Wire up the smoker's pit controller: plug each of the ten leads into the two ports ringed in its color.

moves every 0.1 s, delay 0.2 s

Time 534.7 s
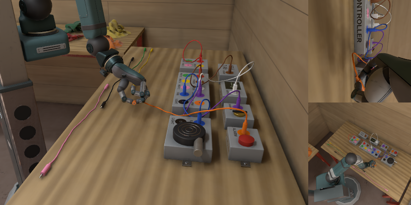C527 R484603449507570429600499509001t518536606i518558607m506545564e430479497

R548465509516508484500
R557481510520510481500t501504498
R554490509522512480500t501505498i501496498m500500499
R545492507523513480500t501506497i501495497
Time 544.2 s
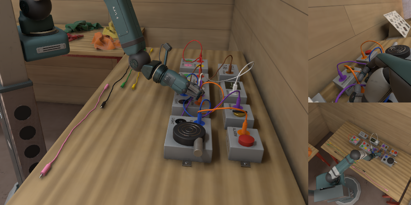C527 R539599458587547518520500402002t517531606i519552608m506543574e449500497

R500499500t501514493i500486491m500500497
R500501500i502485490m500500497
R501503499m500500497
R500505499t502514492i503485489m500500497
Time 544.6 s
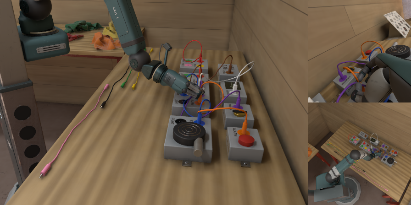C527 R539599458587547518520500402000t517534606i520552608m506543570e449500497

R499506500i503485489m500500497
R499507500t501514493m500500497
R499507500
R499507500m500501498
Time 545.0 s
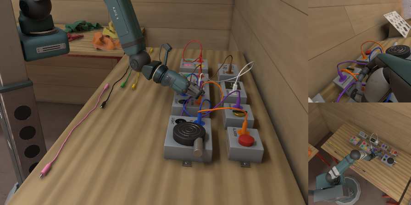C527 R539599458587546517520499402000t518535605i519550608m506544566e450500497

R500507501
R500508502
R499509502m500501499
R498510502
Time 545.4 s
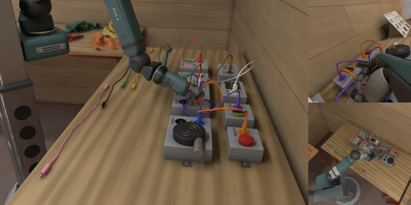C527 R539600458587546517520499402000t518535605i519550608m506544563e450501497

R498511502
hold
hold
R499511501
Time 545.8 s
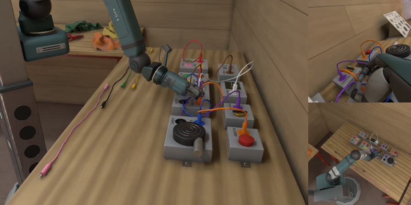C527 R539600458587546517520499402000t519535605i519550608m506545563e450501497

hold
Ri503486490
R499511500
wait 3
R499511500
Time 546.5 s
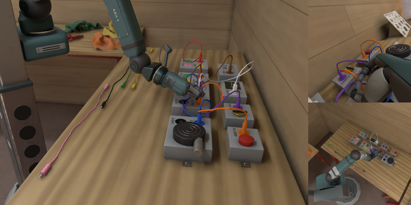C527 R539600458587546517520499402000t519535605i520550607m506545563e450502497

hold
R500511500
hold
R499511500
hold
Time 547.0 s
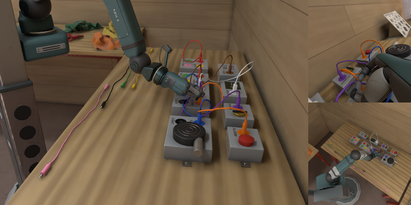C527 R539600458587546517520499402000t519535605i520550607m506545563e450502497

hold
R499506500
R500502500
R500502500t500509496i502493494m500500502
Rt499501500i500505499m500498506
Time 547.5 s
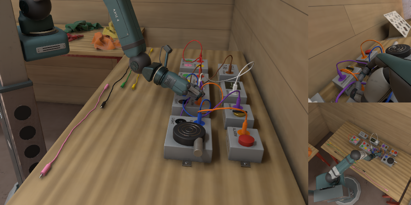C527 R539600458587547517520499402000t519535605i520550607m506545563e450501497

Rt498494501i498514500m500497508
R500502500t498493501i498514500m500499508
Rt498493501
R501501501m500501503
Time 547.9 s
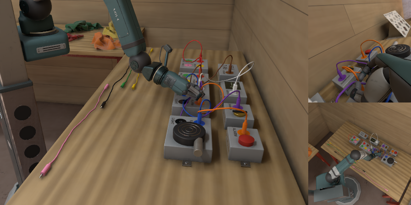C527 R539600458587547517520499402000t519534606i519556607m506543568e450501497

R500500501t500499500m500500502
Rt500501500i500500501
hold
Ri500499500
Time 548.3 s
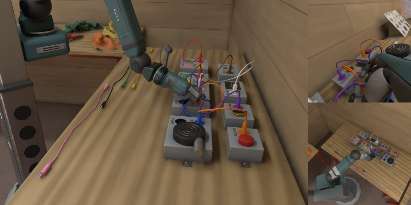C527 R539601458587547518520500402012t518528606i517566607m506543574e450501497

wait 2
R495496499
R489491498500501500500
R482483497500502500500
R477477499500502500500t500498500i500502500
R467477506500502500500
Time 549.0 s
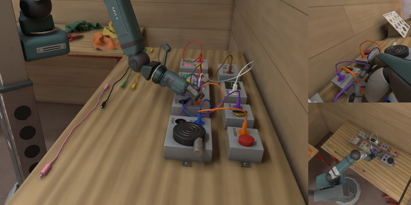C527 R537599457587547517519500402010t518529607i517565608m507543574e449499497

R458480515
R450483523500501500500
R446486528500500502500
R452491531496497508500
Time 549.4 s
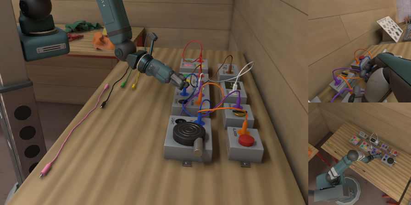C527 R523590460587547514516500401013t517527606i517567608m506543574e441488499

R462496531492492514500
R476502528489488520500
R487506523488485523500
R493507521488483523500
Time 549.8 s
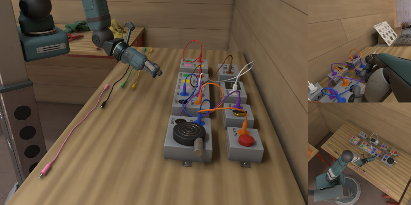C527 R503586471581557514521495402013t517527607i517567608m506543574e431476505

R494507520488482522500
R493507521489481522500
R493507522489480521500
R493507522490480519500
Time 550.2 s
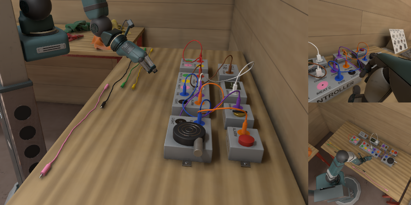C527 R497589480555582517545489411013t517527607i517567608m506543574e424470511

R493508520491480517500
R495507518493482515500
R496505515494485512500
R497504512496488509500
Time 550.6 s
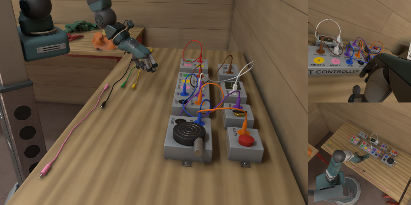C527 R493593489525596515571493430013t517527607i517567608m506543574e421467515

R497503509497491506500
R499502505499495503500
hold
R500500501500500500500
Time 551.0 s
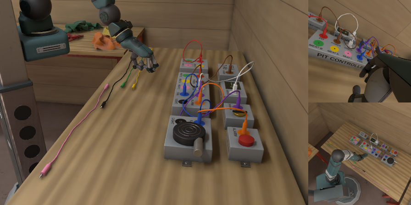C527 R490595493508599511583499444013t517527607i517567608m506543574e421466517

hold
hold
B492500499
B479500499
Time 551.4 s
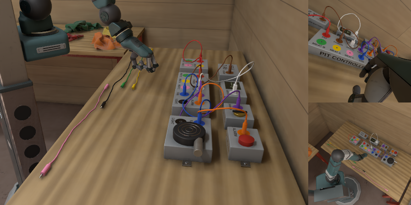C527 R490595494507599511584500446013t517527607i517567608m506543574e421466517

R499499499 B464500500
B453500500
B444500500
B440500500
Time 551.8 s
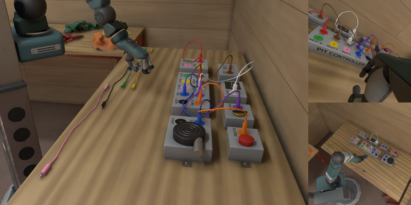C527 R484595489507599511584500446013t517527607i517567608m506543574e415466512

B439500500
B444500500
B452500500
B463500500
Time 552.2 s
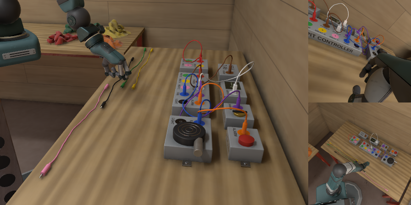C527 R465595474507599511584500446013t517527607i517567608m506543574e396466497

B477500500
hold
hold
hold
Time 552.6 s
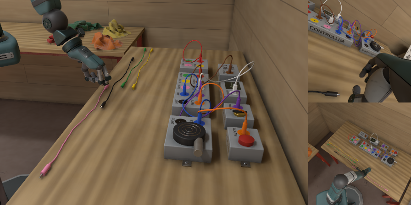C527 R451595463508599511584500446013t517527607i517567608m506543574e383466487

hold
hold
hold
R504503509500497500500t500502500i500498500
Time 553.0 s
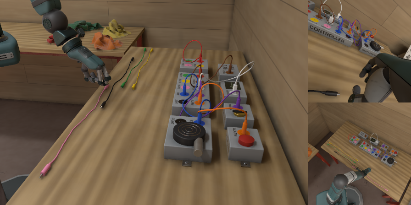C527 R452595464507599511584500446013t517527607i517567608m506543574e383466487

R508505519499494500500t500502499i500498499
R513508529499490501500t500507498i501494498m500500498
R517511538499487501500t500501499i500498499m500501500
R520513547499485501500t500506498i501494498m500500498
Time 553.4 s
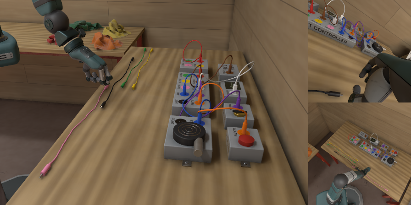C527 R453596467507599511586499449011t518528606i517566607m506543574e385467488

R522514553499484500500t500498501i500500501m500500501
R523514556498483500500t501504499i501495499m500500499
R523514555498484500500t500499501i500500501m500500501
R521513550499486500500t500499501i500502501m500500501
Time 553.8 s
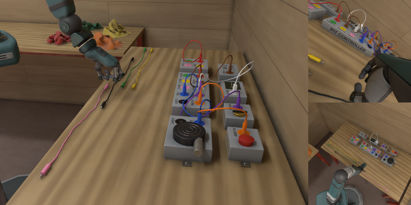C527 R461602485503600509595500468004t517533605i518561606m507543572e392471494

R517511543499489500500i499503502
R513508533500491500500
R509505524500494500500
R505502513
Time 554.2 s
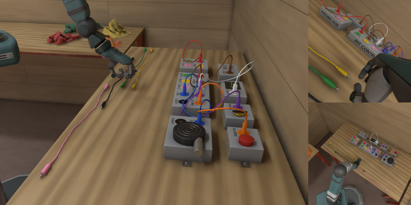C527 R469607505501600507599500488006t518532606i518562607m507543574e401476502

R501501505
hold
hold
R505505502500499500500
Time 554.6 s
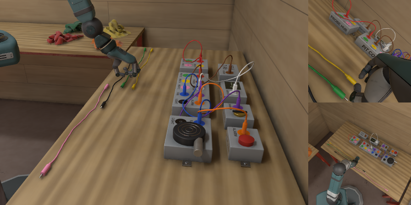C527 R472609511501600507600500493006t518531606i518563608m507543574e403478504

R510511504
R514517505
R515521505500499500500
R511521503
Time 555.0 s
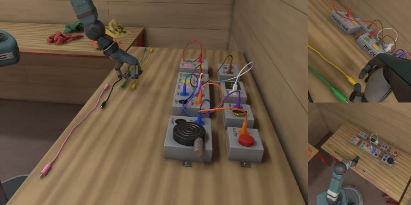C527 R474612512500600507600500494006t518531606i518563608m507543574e405480505

R505519501
R501514500
R500509500t500504500i501497500
Rt500502500i500497499
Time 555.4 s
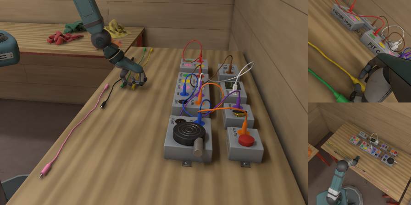C527 R478620513500600507600500495006t518531606i518563608m507543574e412487506

R500502500t501505498i501495498m500500498
Rt501507497i501493497m500500497
R500501500499499500500i501493497m500500497
R500500500496495498500t500506498m500500497
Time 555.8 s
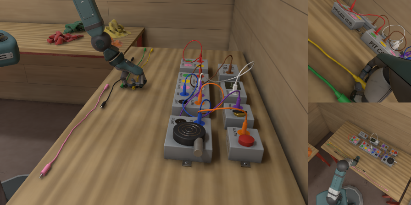C527 R478621513501600507600500495001t518535605i518559606m507543573e413489506

R500500500493490496500i501494498m500500497
R500500501489486495500t500506497m500500497
R499500501486482493500i501493497m500500497
R499501501484480492500t500505498i501494498m500500497
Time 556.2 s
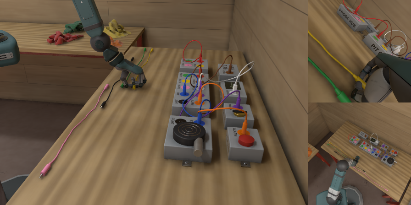C527 R479621513504600500600496505000t518536605i518558607m507543569e413489506

R500501501483479492500t500504499i501495498m500500497
R500501501481479492500t500502500i501496499m500500497
R499501501481479491500t500501500i501497499m500501498
R499502501481480491500t500500501
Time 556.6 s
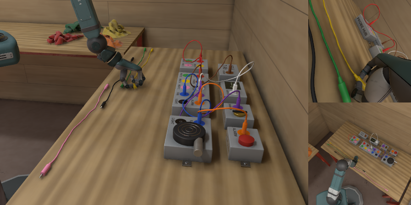C527 R479621513519596480593490535000t518537605i518558607m507543565e414490507

R499502500480481491500t500500501i500498499m500501501
R499503500480482491500t500499501m500500503
R500503500481484491500i500498499m500500504
R500503501484487492500m500499504
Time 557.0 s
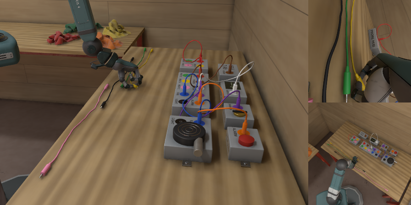C527 R480620512539584462578492563001t518536605i519559608m507544564e415491509

R500502501488490494500t500501501i500497499
R500501500493494497500t501504499i501495498m500500501
R500499499t501507497i502492496m500501498
R500495499t501508497m500500497
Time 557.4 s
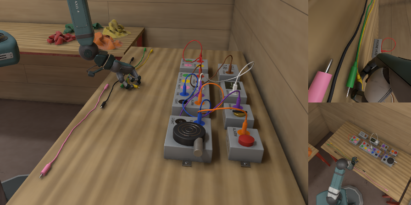C527 R480620512555570454565499576001t518535606i518559607m507543568e416494511

R500489500t501507497i501493496m500500497
R500483500500500500500t500505498i500495497m500500497
R500481500i500494497
R500487500m500501498
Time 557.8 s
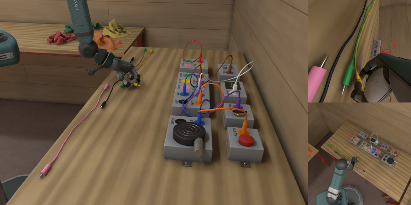C527 R480617512555569454564500577001t518535606i519558607m507544565e415492510

Rt500506497
hold
hold
R501489500
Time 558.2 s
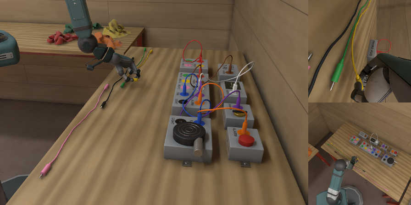C527 R480612512555569454564500577001t518535606i518558607m507545563e412488510

R503477501501501500500
R505464503502501500500
R508455504503502500500
R516448508506503500500
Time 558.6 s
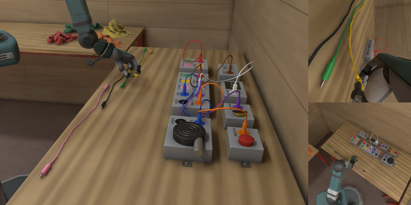C527 R481606513555570454565499576001t518535606i518558607m507545563e409484510

R525447513509505500500
R539461520514507501500
R551478525519509501500
R558490528522511501500t501506497
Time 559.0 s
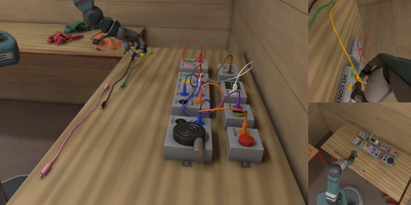C527 R489585517553575459569491572001t518535606i518558607m507545563e396473509

R557493528523512501500t501507497i501493497
R549493525524513501500t501508496i501492496
R541494520526514501500
R533494515526515501500
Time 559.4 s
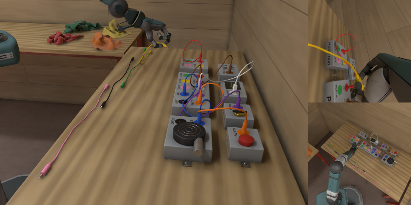C527 R512580529545586476580473554001t518535606i518558607m507545563e403479512

R528494511526516501500i502492496
R526494508526516501500
R525495507526515501500
R525496506526515501500
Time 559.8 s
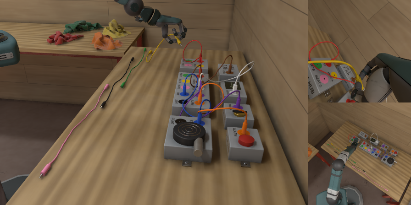C527 R525578535539592501590461522001t518535606i519558608m507545563e410486513

R525495505526515501500
R524495505527515501500
R523496504527515501500
R523498503526514501500
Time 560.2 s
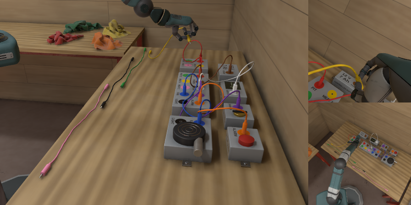C527 R536576539540588527592462487001t518535606i519558608m507545563e415493514

R524499502526514501500
R523505502527514501500
R522514502526513501500
R517528501521510501500
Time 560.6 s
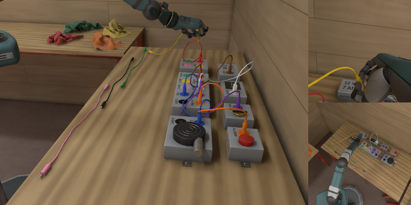C527 R546574542546573550586476456001t518535606i519558608m507545563e420500514

R512538500515507501500
R507535499509505500500
R504525499506503500500
R502513499
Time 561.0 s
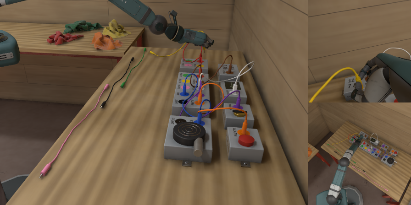C527 R553586543552559562580492440001t518535606i519558608m507545563e426514515

hold
hold
hold
R498503505501500501500
R496507511502499502500
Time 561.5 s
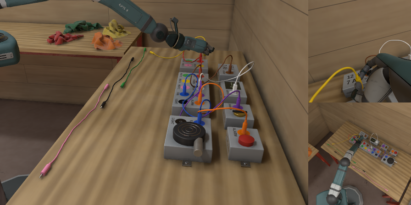C527 R554591543553557563579495439001t518535606i519558608m507545563e428520515

R494512516502499502500t502509496
R494515517502499503500
R495517512
R498515505501500501500
